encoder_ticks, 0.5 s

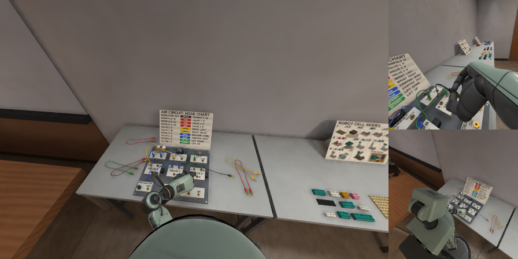R joints -42 -12 122 -63 -94 123, 488 68 170, 73 -2 -68, 13 -98 17, 0, tips 23 42 128, 25 68 130, 8 55 76, -14 52 67. Torso joints 755. Base. Head 3 44. Camera 112 4 889, 72 4 -70, 5 -100 0
1571,1906,3434,1326,983,3446,0,23,42,128,25,68,130,8,55,76,-14,52,67,755,0,0,2048,2082,2550

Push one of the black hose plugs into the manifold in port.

1377,1912,3297,1291,1005,3744,0,26,60,118,28,51,119,8,54,75,-14,51,67,755,0,0,2048,2083,2550
